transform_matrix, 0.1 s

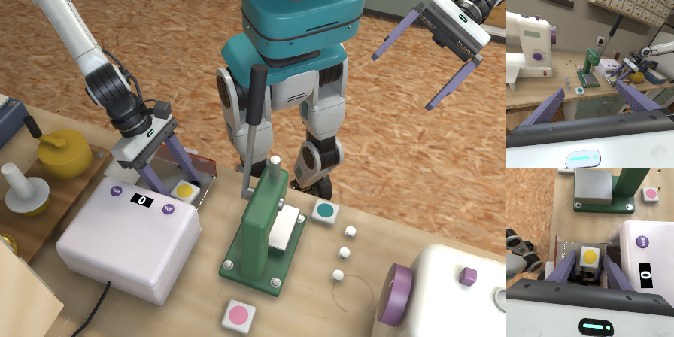R 336 -419 892, 38 28 -88, 61 -80 0, 68. L 397 28 1083, 31 -89 -34, -83 -43 37, 128. Camera 861 -496 1643, -55 25 -80, 40 91 1
right matrix: 0.701 0.605 0.378 0.336 0.535 -0.796 0.283 -0.419 0.472 0.004 -0.882 0.892; gripper: 0.068
left matrix: 0.474 -0.825 0.307 0.397 -0.166 -0.426 -0.890 0.028 0.865 0.371 -0.339 1.083; gripper: 0.128

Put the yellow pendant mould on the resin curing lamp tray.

right matrix: 0.700 0.605 0.378 0.337 0.535 -0.796 0.282 -0.419 0.472 0.005 -0.882 0.893
